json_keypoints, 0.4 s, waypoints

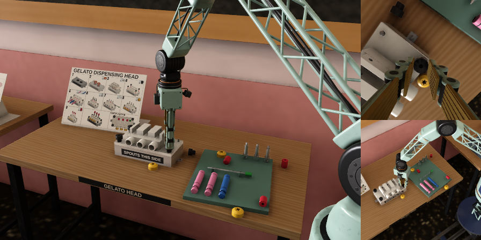R 699 -473 111, 0 0 -100, -51 86 0, 29. Base. Camera 206 712 765, 32 -86 -40, -93 -36 2
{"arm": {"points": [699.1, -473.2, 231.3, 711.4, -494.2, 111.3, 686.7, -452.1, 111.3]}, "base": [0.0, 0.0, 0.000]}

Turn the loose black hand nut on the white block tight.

{"arm": {"points": [699.3, -473.5, 231.2, 703.9, -493.6, 111.3, 694.1, -454.6, 111.2]}, "base": [0.1, 0.0, 0.000]}
